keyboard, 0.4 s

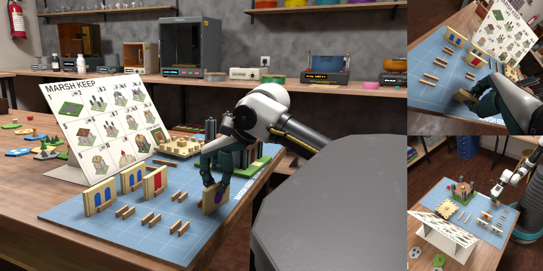R 30 296 632, 0 100 0, -77 0 64, 9, tips 15 33 125, 24 58 126, 6 58 126, -10 40 66, -21 39 60. Base. Camera 357, 0 27 96, 100 0 0

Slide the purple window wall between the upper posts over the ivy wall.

> r16 x9 thumb 2 11 -5 index -1 -6 -3 middle 0 -4 -3 ring 0 0 -2 little 1 0 -3
